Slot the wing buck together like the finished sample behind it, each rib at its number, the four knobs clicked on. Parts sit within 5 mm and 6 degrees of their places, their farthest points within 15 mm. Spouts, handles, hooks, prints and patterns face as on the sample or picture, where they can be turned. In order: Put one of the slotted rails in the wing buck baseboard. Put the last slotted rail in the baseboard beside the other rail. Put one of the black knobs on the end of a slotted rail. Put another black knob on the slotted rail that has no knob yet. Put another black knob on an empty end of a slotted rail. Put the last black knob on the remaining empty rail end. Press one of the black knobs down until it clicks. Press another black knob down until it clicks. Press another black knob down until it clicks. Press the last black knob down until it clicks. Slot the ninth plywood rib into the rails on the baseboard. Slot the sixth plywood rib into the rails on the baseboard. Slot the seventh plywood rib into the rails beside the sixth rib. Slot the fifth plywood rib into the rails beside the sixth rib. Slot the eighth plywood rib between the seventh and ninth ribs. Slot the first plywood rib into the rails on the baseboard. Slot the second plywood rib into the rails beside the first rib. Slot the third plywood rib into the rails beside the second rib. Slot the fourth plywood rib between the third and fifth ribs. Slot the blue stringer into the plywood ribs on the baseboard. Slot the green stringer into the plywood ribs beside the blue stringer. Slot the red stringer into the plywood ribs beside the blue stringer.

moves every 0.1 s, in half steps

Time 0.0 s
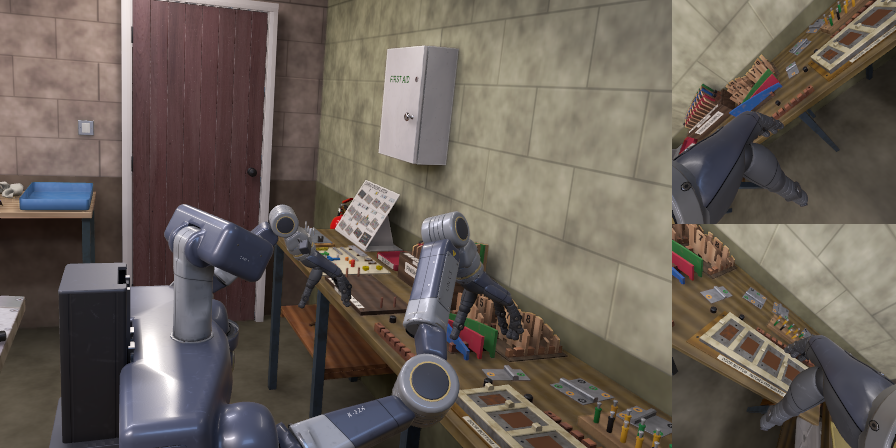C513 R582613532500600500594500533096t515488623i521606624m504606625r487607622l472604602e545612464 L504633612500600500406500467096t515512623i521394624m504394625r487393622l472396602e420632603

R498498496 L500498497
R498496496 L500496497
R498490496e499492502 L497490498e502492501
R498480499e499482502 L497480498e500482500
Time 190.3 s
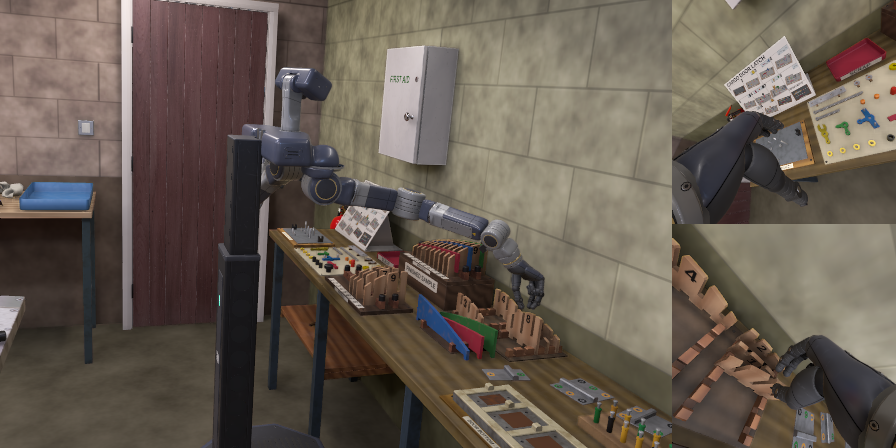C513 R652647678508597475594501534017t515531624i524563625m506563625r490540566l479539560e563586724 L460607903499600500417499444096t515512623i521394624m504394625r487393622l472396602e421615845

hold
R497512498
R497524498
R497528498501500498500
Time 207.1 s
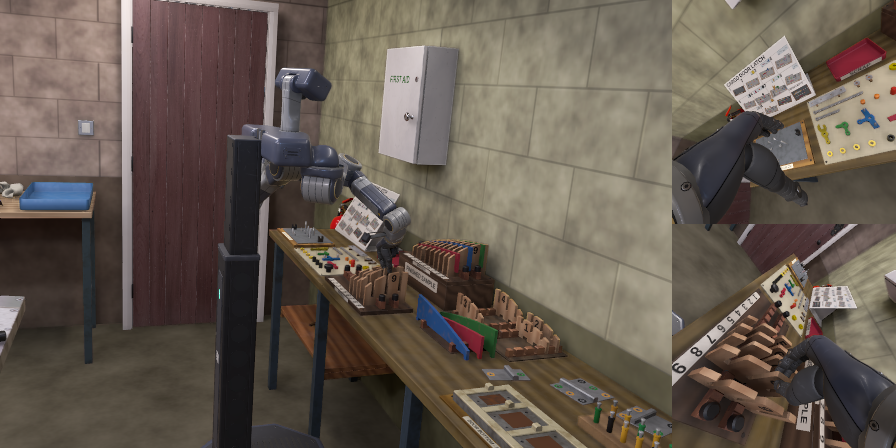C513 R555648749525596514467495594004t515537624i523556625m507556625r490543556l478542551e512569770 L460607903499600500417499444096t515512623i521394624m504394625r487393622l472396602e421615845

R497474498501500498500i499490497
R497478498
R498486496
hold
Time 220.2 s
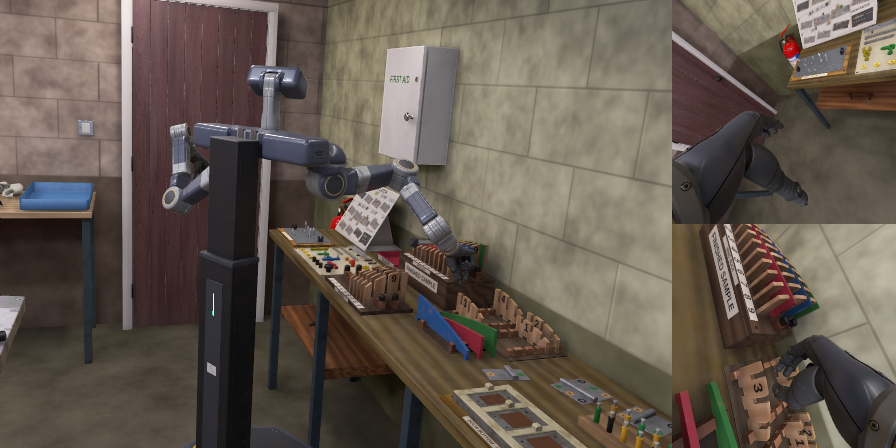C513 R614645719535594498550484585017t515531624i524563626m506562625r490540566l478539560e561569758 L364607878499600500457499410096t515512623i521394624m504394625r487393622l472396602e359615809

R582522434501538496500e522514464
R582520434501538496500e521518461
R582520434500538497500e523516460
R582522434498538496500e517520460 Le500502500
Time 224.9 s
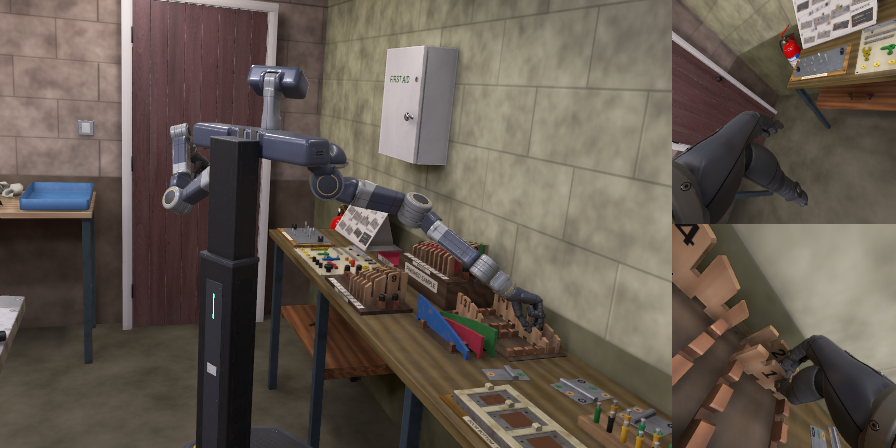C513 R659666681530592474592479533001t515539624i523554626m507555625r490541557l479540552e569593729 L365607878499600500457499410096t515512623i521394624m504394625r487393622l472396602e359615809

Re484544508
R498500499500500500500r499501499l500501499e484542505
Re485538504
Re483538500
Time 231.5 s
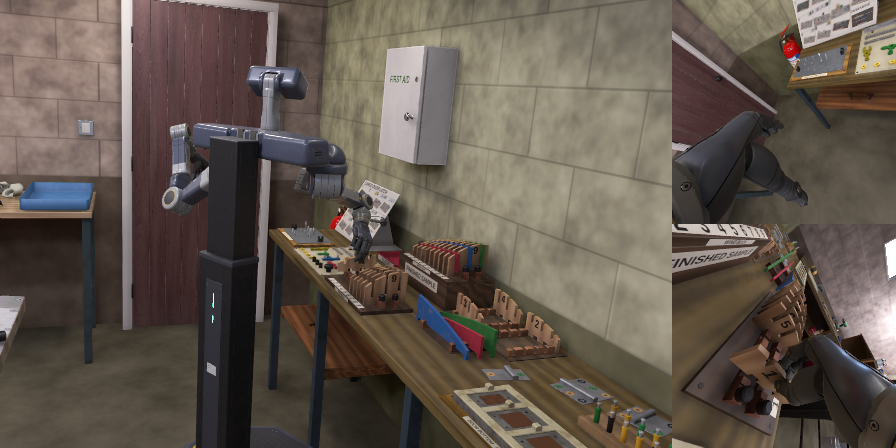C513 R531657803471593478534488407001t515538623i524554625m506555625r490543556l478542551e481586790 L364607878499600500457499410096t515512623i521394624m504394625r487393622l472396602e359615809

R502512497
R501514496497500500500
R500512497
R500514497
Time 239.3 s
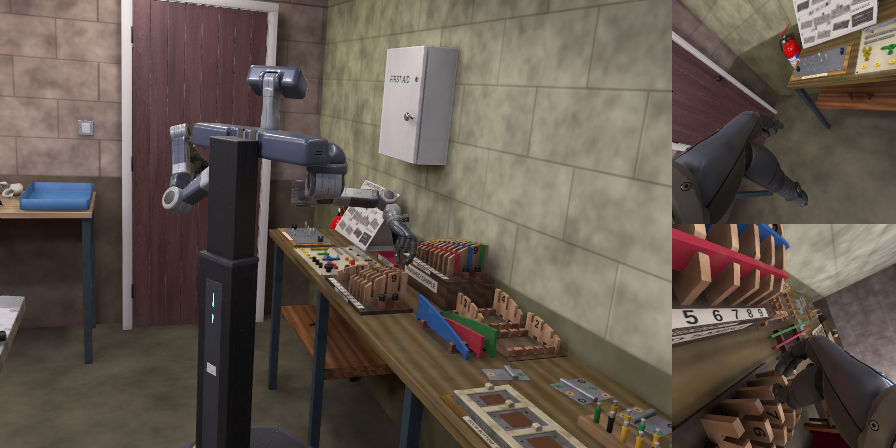C513 R570644761485593467576489436017t515531624i524563626m506562625r490540566l478539559e478595787 L364607878499600500457499410096t515512623i521394624m504394625r487393622l472396602e359615809

R575504423504474498500e540506507
R576504425504474498500e550502510
R576506425503474500500e562498511
R578506426503472500500e572490511
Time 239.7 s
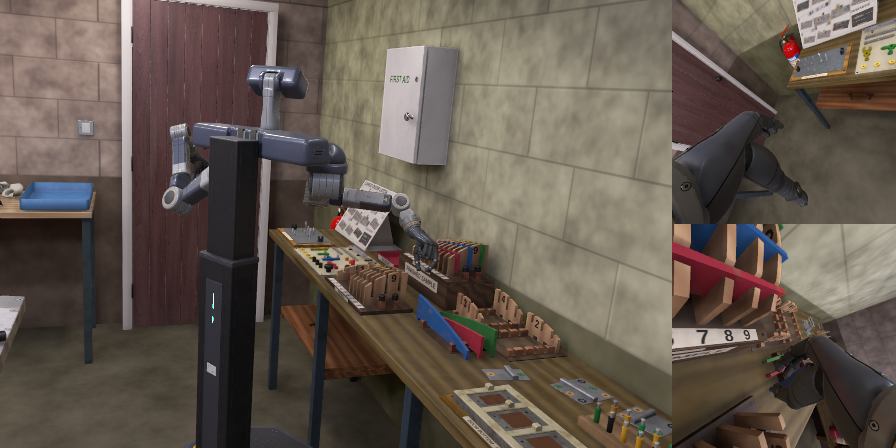C513 R587644745492594467587491452017t515531624i524563626m506562625r490540566l478539559e489595789 L364607878499600500457499410096t515512623i521394624m504394625r487393622l472396602e359615809

R579506427504472498500e583480509
R579508427504474498500e594476505
R581508428504474498500e605472496
R581508431504474498500
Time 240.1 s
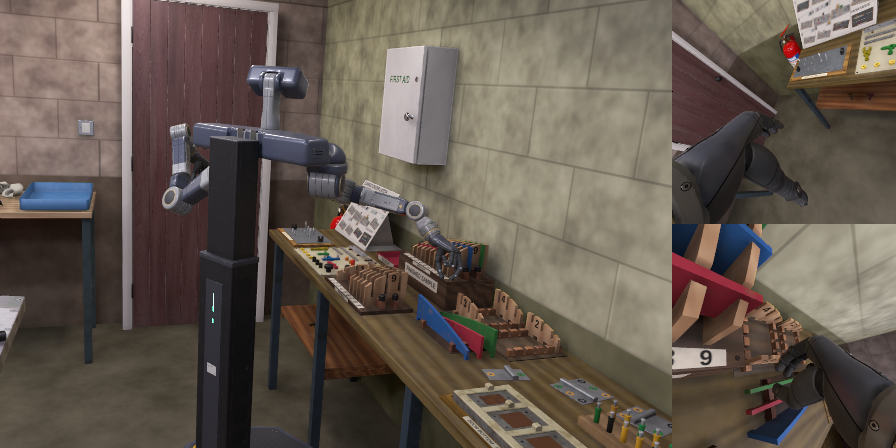C513 R604645729498595468595491469017t515531624i524563626m506562625r490540566l478539559e510590790 L364607878499600500457499410096t515512623i521394624m504394625r487393622l472396602e359615809

R583508432504474498500
R586508432504474498500
R587508433503474500500e603512449
R586510435503474500500e598516439
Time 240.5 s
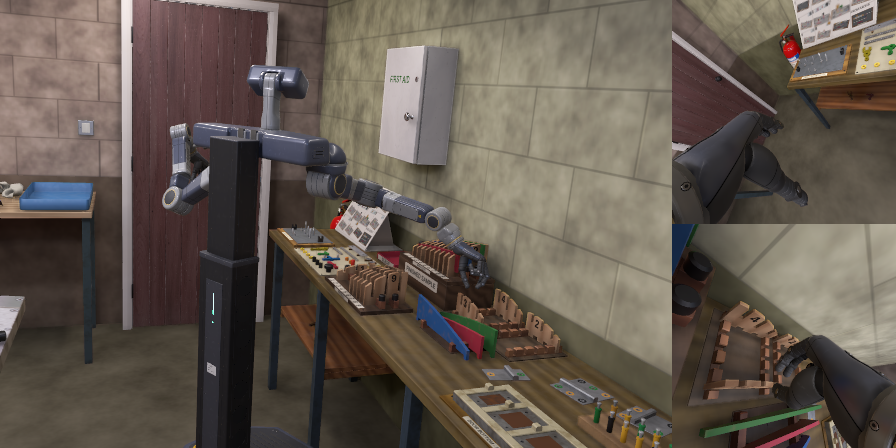C513 R622647715504595469599492488017t515531624i524563626m506562625r490540566l478539559e533590782 L364607878499600500457499410096t515512623i521394624m504394625r487393622l472396602e359615809

R588510439504474498500e595514429
R588510439506474499500e590512420
R588510439506474499500e584510411
R588510439503474500500e577506403
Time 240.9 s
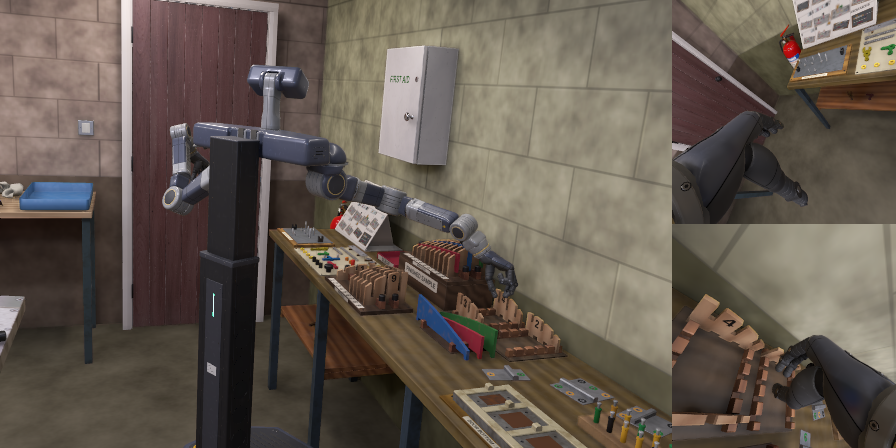C513 R641649701509596472599493507017t515531624i524563626m506562625r490540566l478539559e553592765 L364607878499600500457499410096t515512623i521394624m504394625r487393622l472396602e359615809

R589512441503474500500e571500395
R589510441506474499500e566492382
R589508441506474499500e556492367
R578516446504476501500e540496363
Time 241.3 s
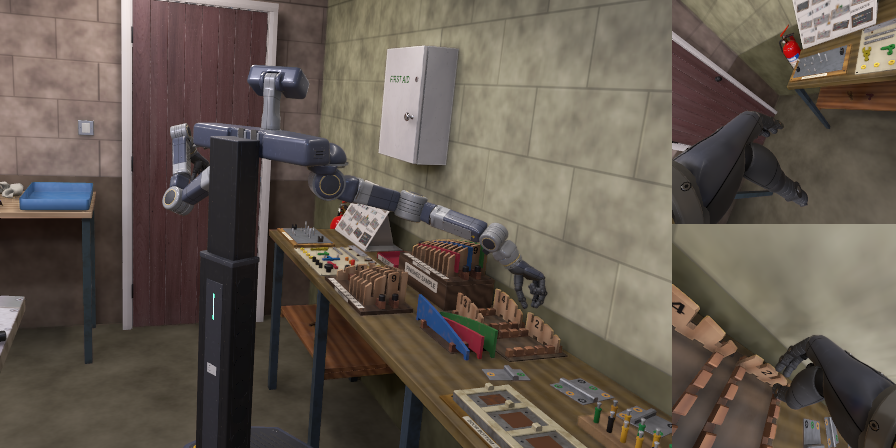C513 R661651689513596475596494526017t515531624i524563626m506562625r490540566l478539559e567591739 L365607878499600500457499410096t515512623i521394624m504394625r487393622l472396602e359615809

R562526457503480500500e522502370
R540528473504488498500
R517528490504494498500
R504520501
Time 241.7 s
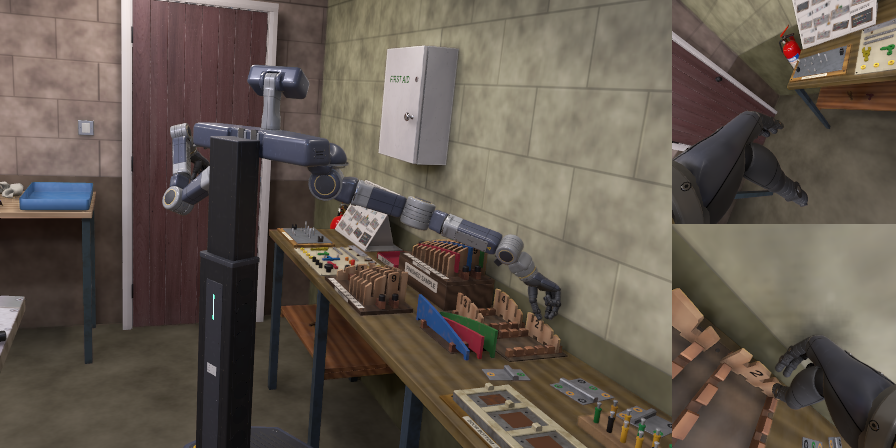C513 R668657684514596478594494534017t515531624i524563626m506562625r490540566l478539559e570592718 L365607878499600500457499410096t515512623i521394624m504394625r487393622l472396602e359615809

R500510503
hold
hold
hold
R498498499
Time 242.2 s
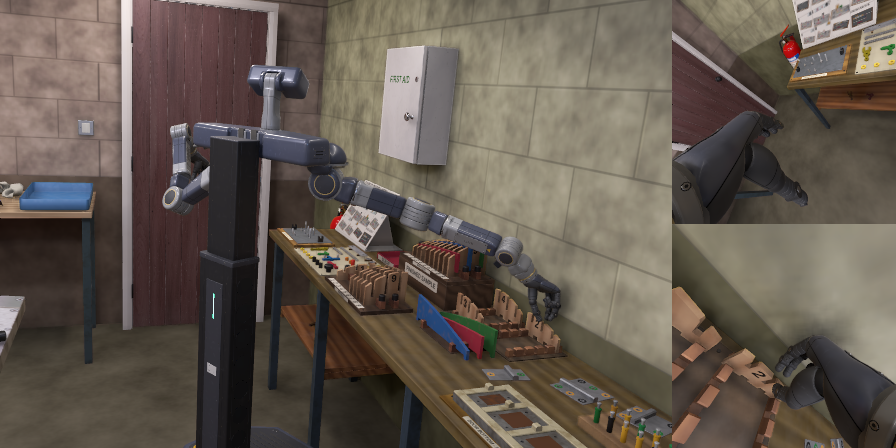C513 R668658684515596478594493533017t515531624i524563626m506562625r490540566l478539559e570593717 L365607878499600500457499410096t515512623i521394624m504394625r487393622l472396602e359615809

hold
R497496500
hold
hold
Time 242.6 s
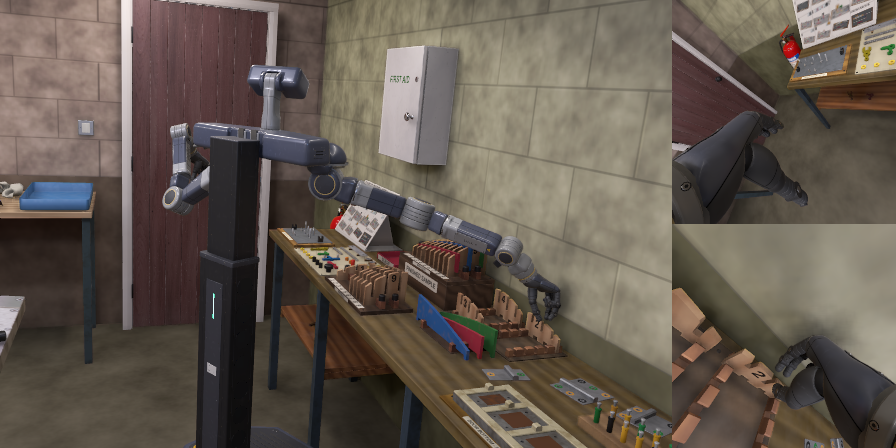C513 R668657684515596478594493533017t515531624i524563626m506562625r490540566l478539559e570593717 L365607878499600500457499410096t515512623i521394624m504394625r487393622l472396602e359615809

hold
R499512502
R502522501
R500526500
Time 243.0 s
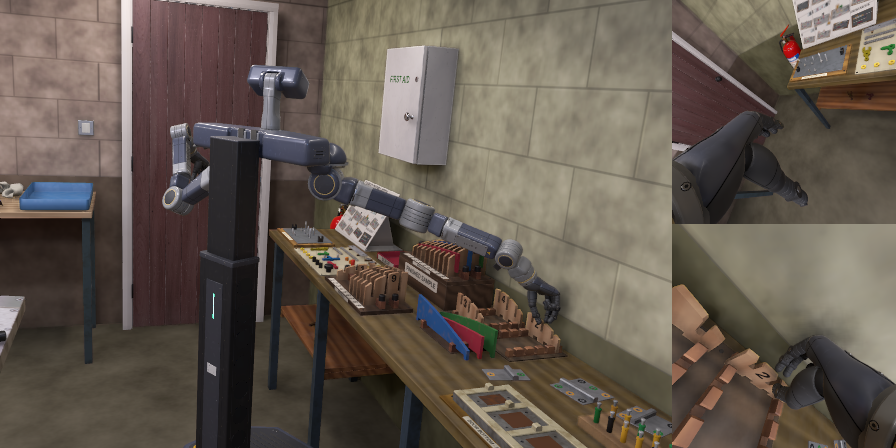C513 R669661684515596478594493533017t515531624i524563626m506562625r490540566l478539559e570594715 L365607878499600500457499410096t515512623i521394624m504394625r487393622l472396602e359615809

R500522497498502499500
R498514499
R498502499500500500500
hold
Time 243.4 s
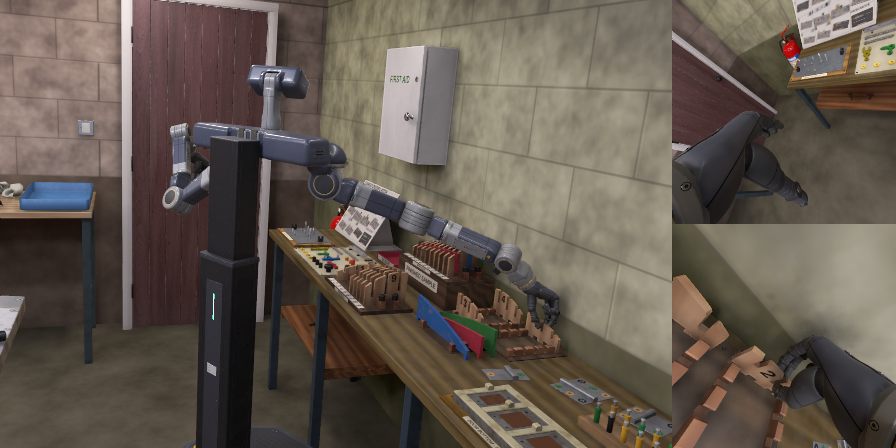C513 R669663684515596478594493533017t515531624i524563626m506562625r490540566l478539559e569595714 L365607878499600500457499410096t515512623i521394624m504394625r487393622l472396602e359615809

Rt500504500i500495500m500497500
Rt500505500i500494500m500496500
Rt500505500i500494500m500496500
Rt500505500i500494500m500496500
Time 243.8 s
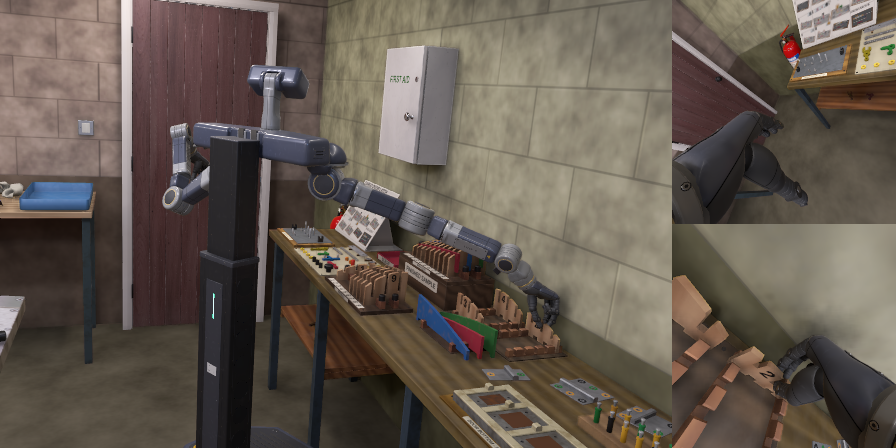C513 R669663684515596478594493533007t515536624i524557626m506558625r490540566l478539559e569595713 L365607878499600500457499410096t515512623i521394624m504394625r487393622l472396602e359615809

Rt500504500i500494500m500496500
Rt500500499i500499500m500496501
Rt500500499i499500499m500495500
Rt501505499i499495499m500499500
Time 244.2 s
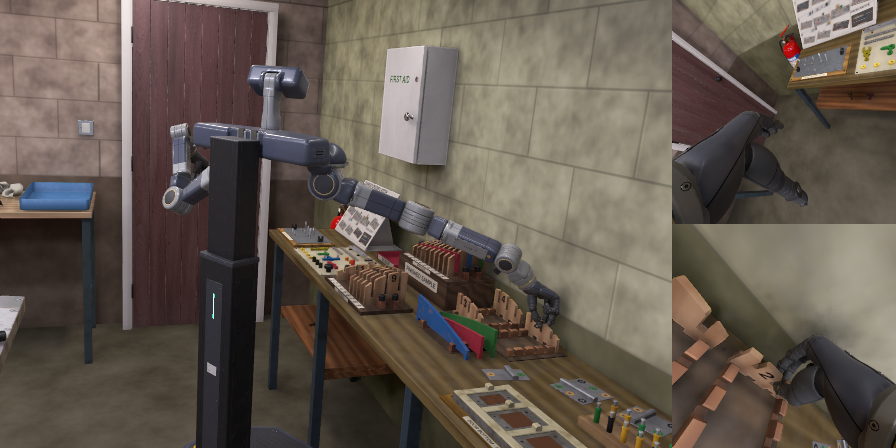C513 R669663684515596478594493533005t515535624i524555626m506554626r490540566l478539559e569595713 L365607878499600500457499410096t515512623i521394624m504394625r487393622l472396602e359615809

Rt501512497i499492498m500498498r500500498l501501499
Rt502518495i498490497m499496497r500500497l501500497
Rt502518494i497490496m499494496l501501497
Rt502514495i497491496r500500497
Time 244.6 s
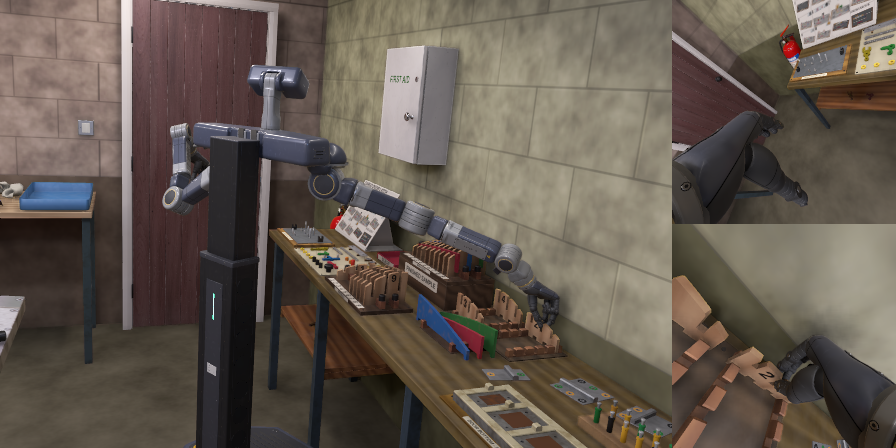C513 R669663684515596478594493533001t514538624i524554626m506555625r490540563l479540557e569595713 L365607878499600500457499410096t515512623i521394624m504394625r487393622l472396602e359615809

Rt502511497i498492497m500496498r500500497l501500498
Rl500500498
Rr500500497l500500498
R498496499t502511496l500500498
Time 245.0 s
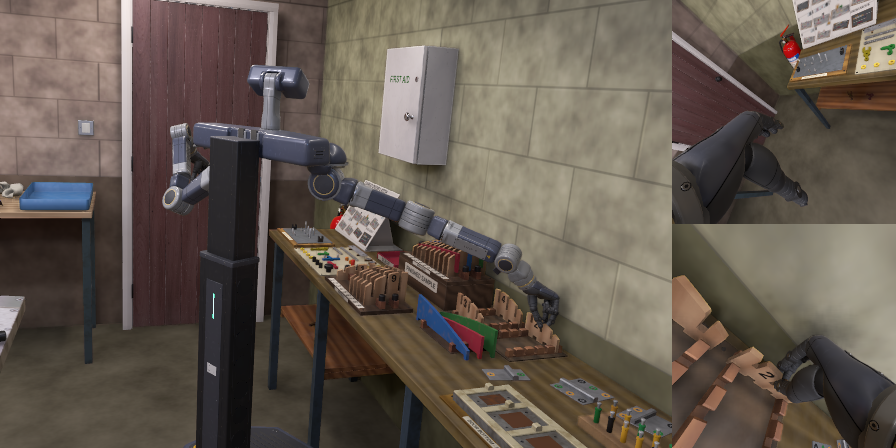C513 R669663684515596478594493533001t515538625i524554626m506555625r490540560l479540554e569595713 L365607878499600500457499410096t515512623i521394624m504394625r487393622l472396602e359615809

R498478499r500501497l500501498
R494452501
R483428510500504500500
R469418522500508500500r500501498l500501498e500468597
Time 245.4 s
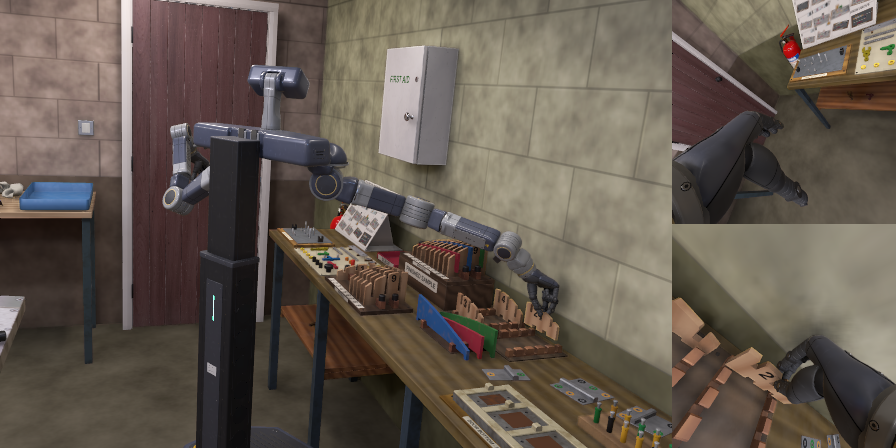C513 R667652685515596477595493531001t515538624i524554626m506555625r490541558l479541552e570592722 L365607878499600500457499410096t515512623i521394624m504394625r487393622l472396602e359615809

R446432539500516500500t502513496e489470622
R426456549499522502500t502515494i498490496m500494497
R414472555499524502500t502516494r499502499
R413476557499526502500e442502619
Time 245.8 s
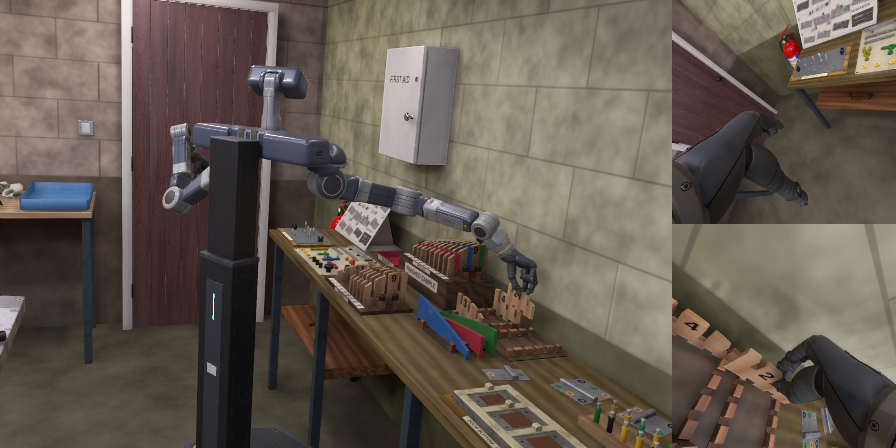C513 R651642696511596475599492515000t514539624i525553626m507555625r490542556l478542551e564589749 L365607878499600500457499410096t515512623i521394624m504394625r487393622l472396602e359615809

R411480559500526503500m499494497e435496607
R411480556500526503500e431492596
R413480557502526501500e424492588
R414480558500526500500e417492581
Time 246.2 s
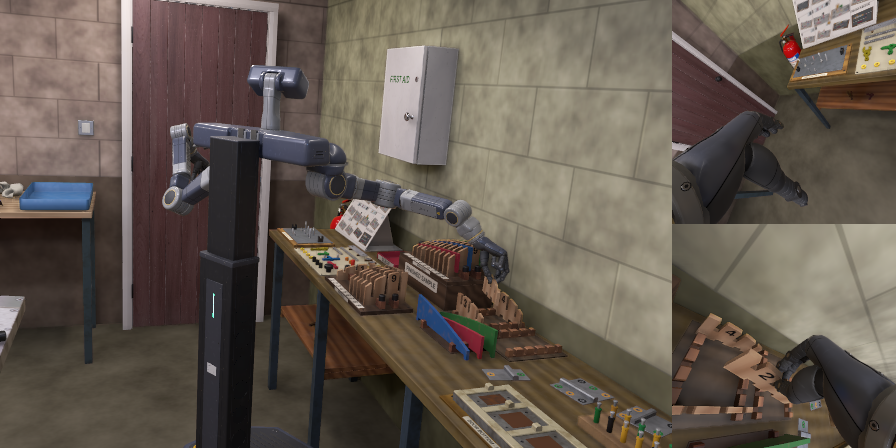C513 R631638710507596474600492496000t514539624i525553626m506555625r490543556l478542551e549588771 L364607878499600500457499410096t515512623i521394624m504394625r487393622l472396602e359615809

R414480558499526502500
R414482558500528503500
R416482559500528503500
R417482561499528502500e395494547
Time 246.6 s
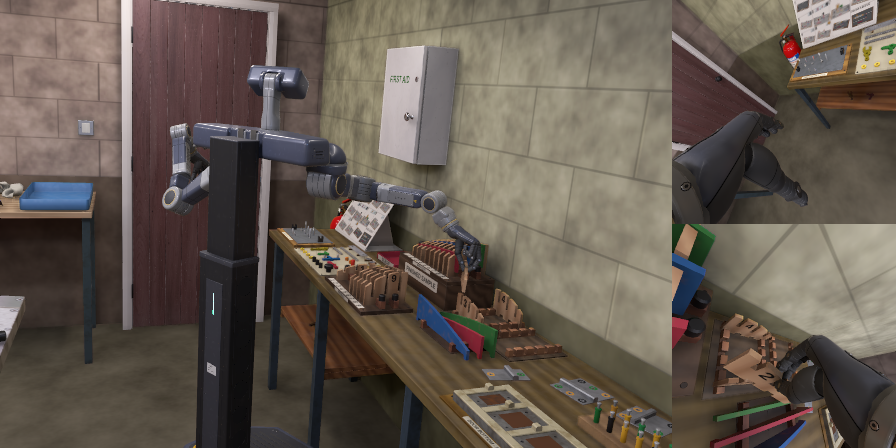C513 R612634723501596473597493476000t514539624i525553626m506555625r490543556l478542551e528587785 L364607878499600500457499410096t515512623i521394624m504394625r487393622l472396602e359615809

R417484561499528502500e392498537
R417486561499528502500e394508525
R419486562499528502500e398518513
R419486565500528500500e402516504
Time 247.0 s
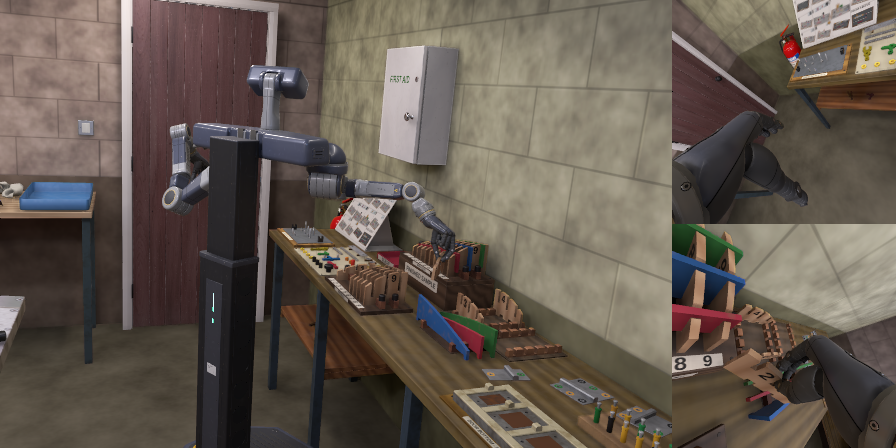C513 R594631737495596474590493457000t514539624i525553626m506555625r490543556l478542551e504588791 L364607878499600500457499410096t515512623i521394624m504394625r487393622l472396602e359615809

R421488566500528500500e407514498
R421490566500528503500e416514492
R423490567499528502500e427512488
R424492568500530500500e437504488
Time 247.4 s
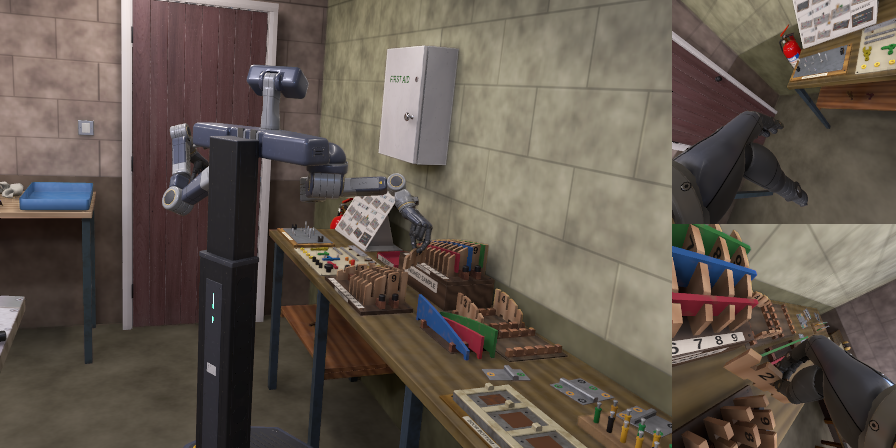C513 R576629753490596476579493439000t514539624i525553626m506555625r490543556l478542551e485591790 L364607878499600500457499410096t515512623i521394624m504394625r487393622l472396602e360615809

R425494571500530500500e447500488
R426496572500530500500e454498488
R426496572500530500500e463496490
R428498573500530503500e472488494
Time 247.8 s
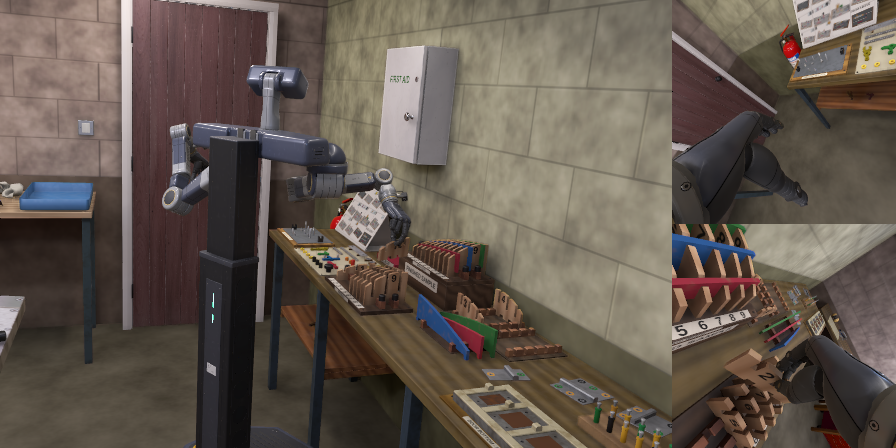C513 R559628769485597479563493423000t514539624i525553626m506555625r490543556l478542551e474591787 L364607878499600500457499410096t515512623i521394624m504394625r487393622l472396602e359615809

R427498575500530503500e482486497
R429498575500530500500e484482498
R431502573500528500500e483458502
R431508569500528500500e490436507
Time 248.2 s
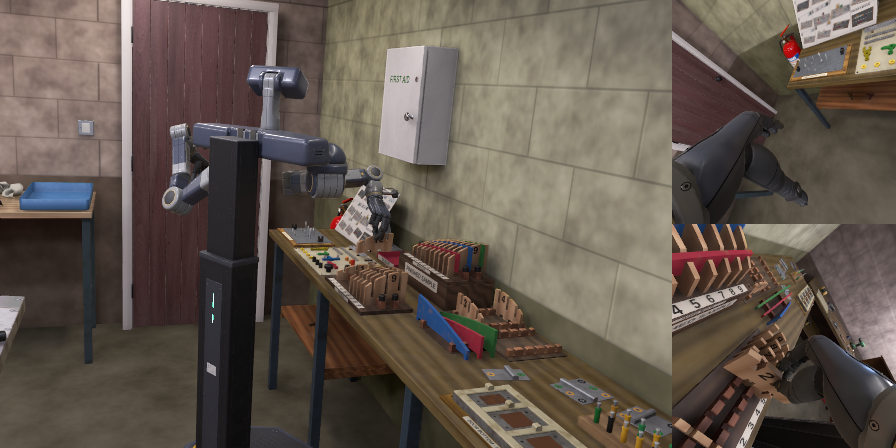C513 R543629785480596483545493411000t514539624i525553626m506555625r490543556l478542551e469586786 L364607878499600500457499410096t515512623i521394624m504394625r487393622l472396602e359615809

R441520559500524500500e495436506
R457534545500518500500e504464505
R471546528502512501500
R484550515502506501500t502513496i497492497m500495497
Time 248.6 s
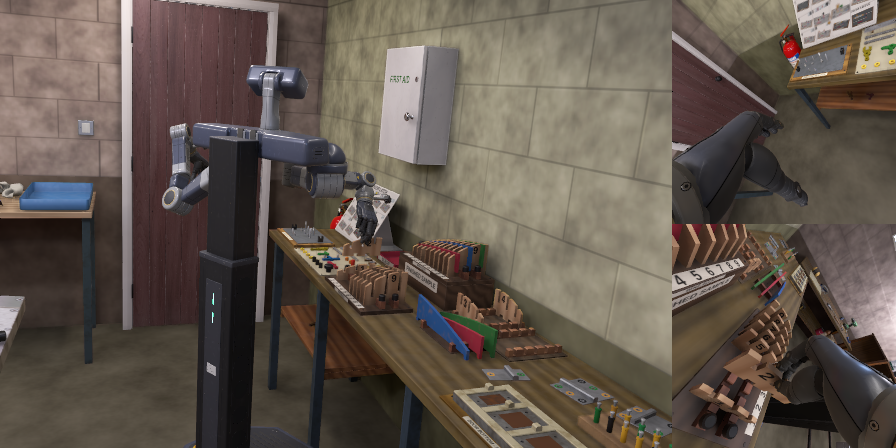C513 R534637795478596485534493406000t514539624i525553626m506555625r490543556l478542551e469579787 L364607878499600500457499410096t515512623i521394624m504394625r487393622l472396602e359615809

R494548505502504501500t502511496i497493497
R497546500t502511497m499496498
R500544497m499496498e507516500
R501542498e507514500
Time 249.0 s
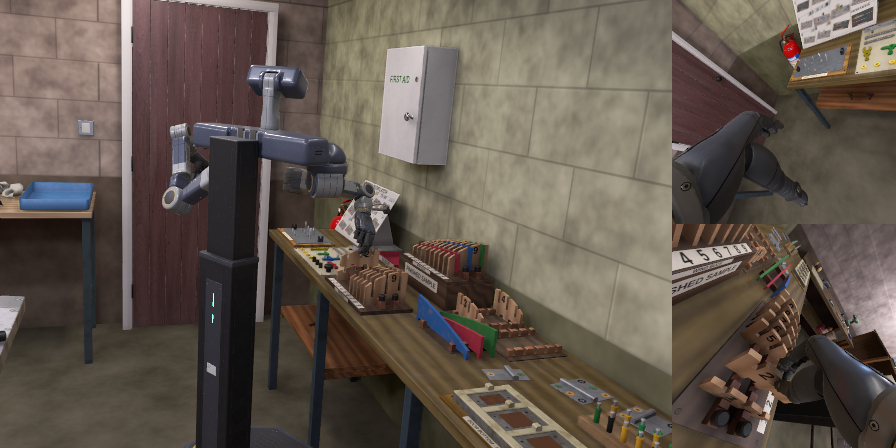C513 R534648795478596486533493406001t514539624i524554626m506555625r490543556l478542551e470584787 L364607878499600500457499410096t515512623i521394624m504394625r487393622l472396602e359615809

R501536498e506516499
R501528496e506516499
R501516496e503508500
hold
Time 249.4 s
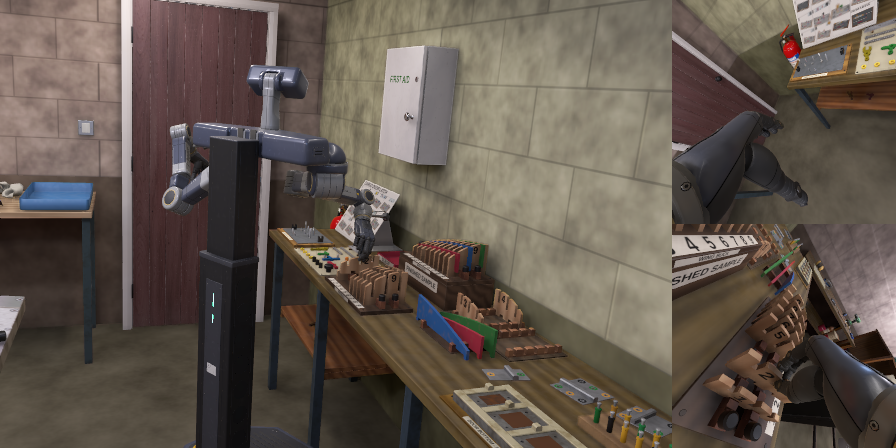C513 R534653795478596486533493406001t514539624i524554626m506555625r490543556l478542551e471587787 L364607878499600500457499410096t515512623i521394624m504394625r487393622l472396602e360615809

hold
hold
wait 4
R501500496
hold
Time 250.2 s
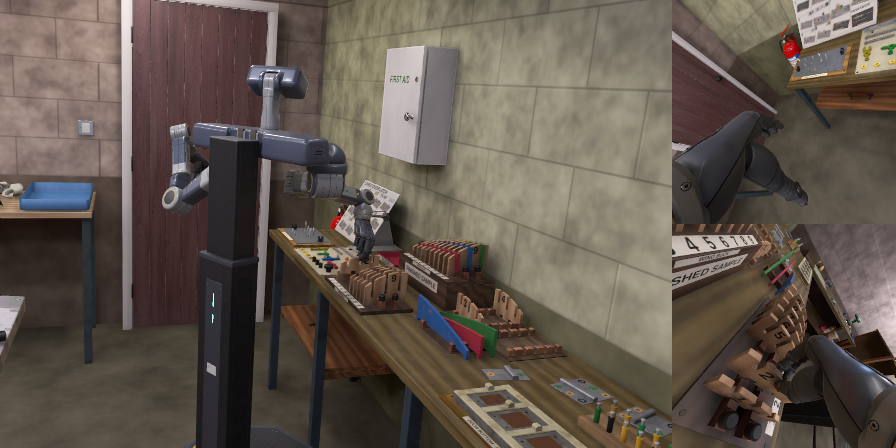C513 R534653795478596486533494406001t514539624i524554626m506555625r490543556l478542551e471587787 L364607878499600500457499410096t515512623i521394624m504394625r487393622l472396602e359615809

hold
hold
R500502497500502497500
R500504497499502494500
R500506497499502494500
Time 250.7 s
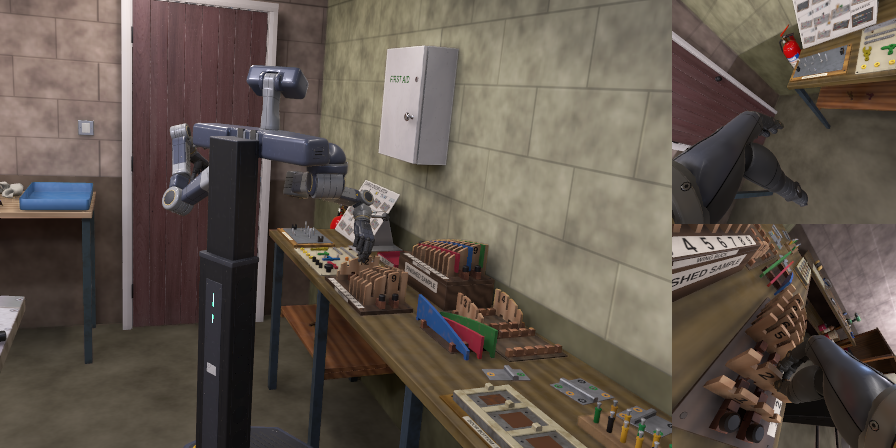C513 R534654795480597485532492405001t514539624i524554626m506555625r490543556l478542551e471588787 L364607878499600500457499410096t515512623i521394624m504394625r487393622l472396602e359615809

R500508497499502494500
R500510497500502497500
R501512496
R501516496
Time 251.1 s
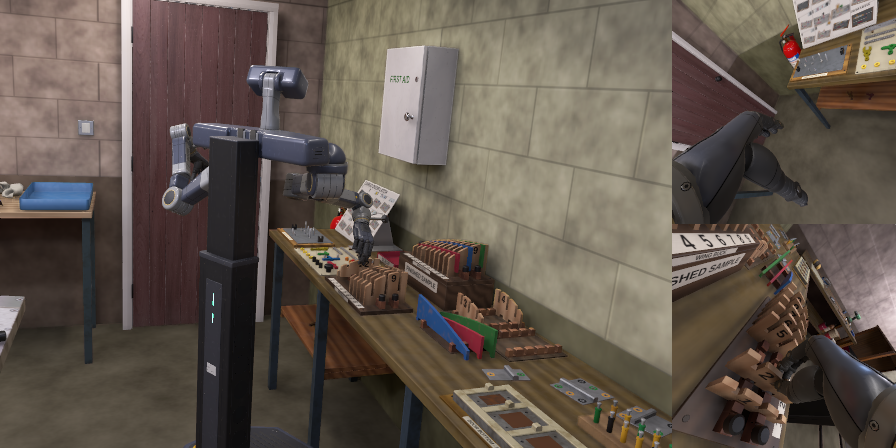C513 R534656795482597485530491405001t514539624i524554626m506555625r490543556l478542551e471590786 L364607878499600500457499410096t515512623i521394624m504394625r487393622l472396602e359615809

R500518497
R500518497t502511496m500495498
R500516497t502513495i498491497
R500516497t503515494m500494497
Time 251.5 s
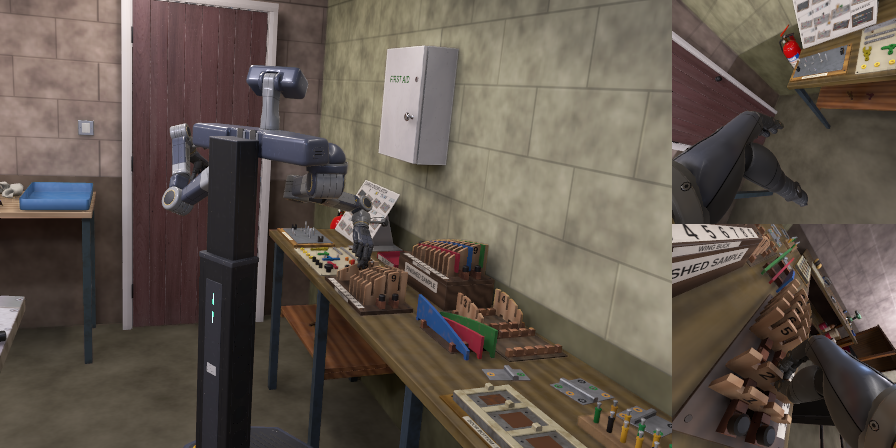C513 R534659795482597485530491405000t514540624i524554626m506555625r490543556l478542551e472591786 L364607878499600500457499410096t515512623i521394624m504394625r487393622l472396602e359615809

R501514496i498490496
R501512498m499493497
hold
R500502497
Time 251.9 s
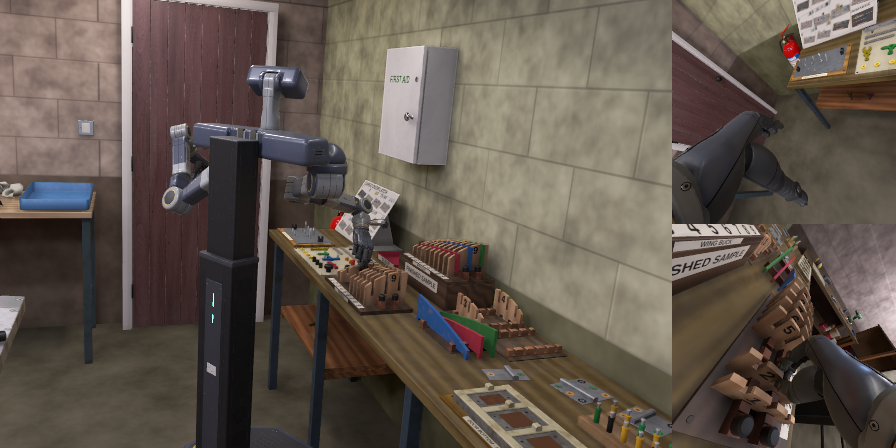C513 R534661795482597485530491405000t514540624i524554626m506555625r490543556l478542551e472592786 L364607878499600500457499410096t515512623i521394624m504394625r487393622l472396602e359615809

Rt503512496i498491497m500495498
Rt502510497i498492497
Rm500496498
Rm499495498
hold
Rm500496498
R500504497
R500506497t502510497i498493498m500496498
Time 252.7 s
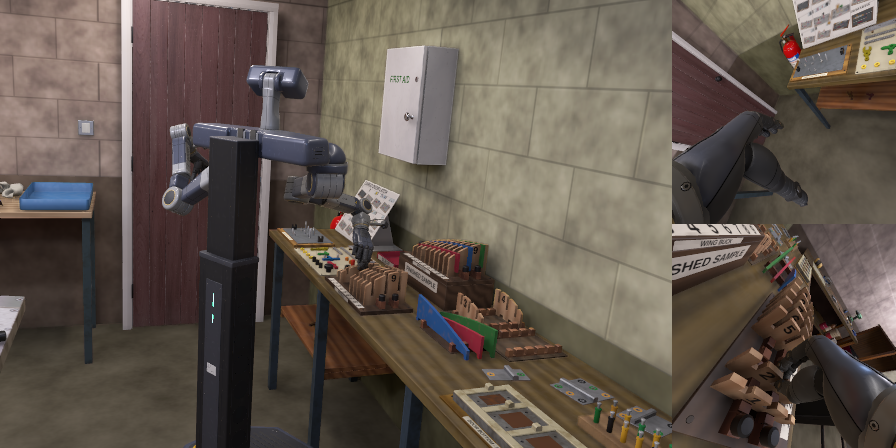C513 R534662795482597485530491405000t514539624i524553626m507555625r490543556l478542551e472593786 L364607878499600500457499410096t515512623i521394624m504394625r487393622l472396602e359615809

R500506497t502506498i499497498m500499499r500499502l500499501
Rt501498500i500503499m500504500r500498506l501498506
Rt501492500i500510500m500507500r500499506l501498505
Rt501491501i500508500m500507501r500498508
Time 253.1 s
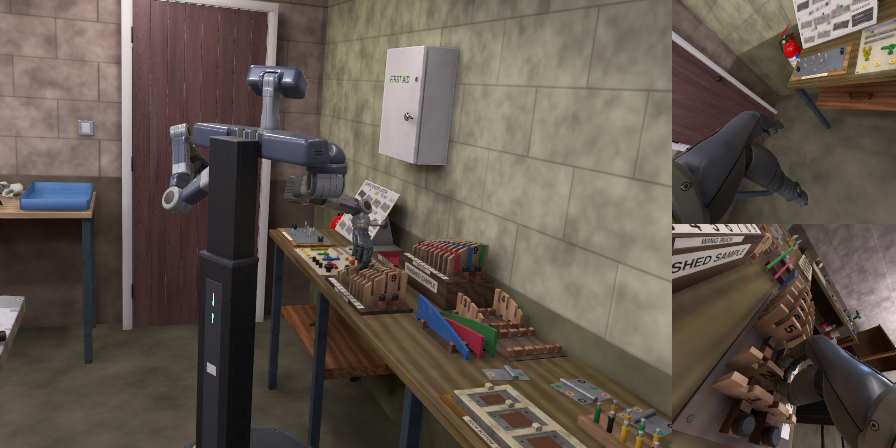C513 R534662795482597485530491405010t515535624i524560626m506560625r490541561l479539556e472593786 L364607878499600500457499410096t515512623i521394624m504394625r487393622l472396602e359615809

Rt501491501i499506500m500504501r500499505l500500502
Rt500497500r500499503
Rr500500501l500500502
Rt500501500r500500501
Rl500500502
hold
Rl501500501
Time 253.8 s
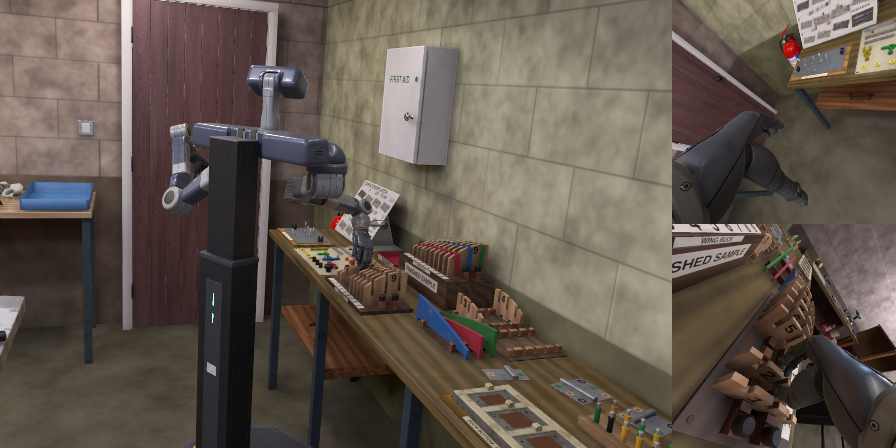C513 R534662795482597485530491405018t515531625i523563625m507563626r490540566l478539559e472593786 L364607878499600500457499410096t515512623i521394624m504394625r487393622l472396602e359615809

hold
R500496497
R500478497e498484503
R504454495e492472504
R514432485500494500500e486468502
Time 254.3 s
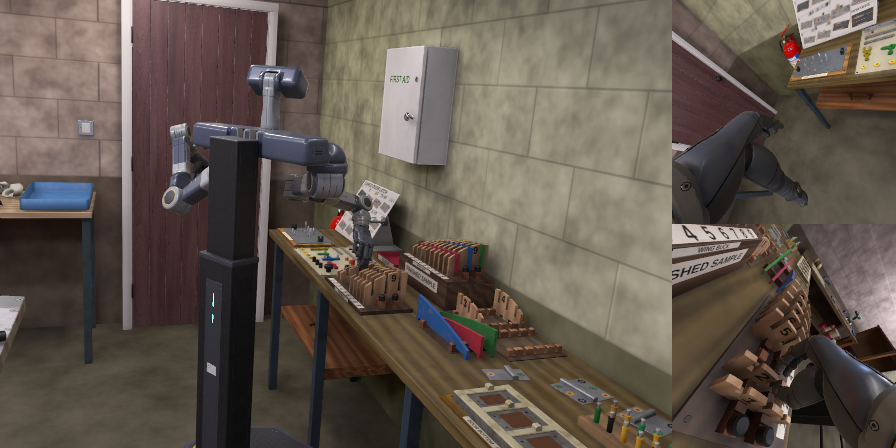C513 R534657795482597485530491405018t515531625i523563625m507563626r490540566l479539559e471590786 L364607878499600500457499410096t515512623i521394624m504394625r487393622l472396602e360615809

R528422469500488500500e483470500
R545440449500482500500e488482499
R563466432500476500500e494500498
R572486424500472500500e501510498
